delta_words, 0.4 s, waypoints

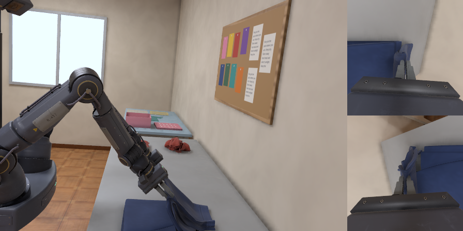R 31 485 1046, 71 70 9, -69 72 -9, 8. L 5 486 1235, 71 70 9, 69 -72 9, 5. Base. Camera 642, 2 16 99, 100 -10 0

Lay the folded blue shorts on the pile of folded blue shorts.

R left 106 down 73 near 14 tipright 4 close 3 L left 105 down 74 near 14 tipright 4 close 5
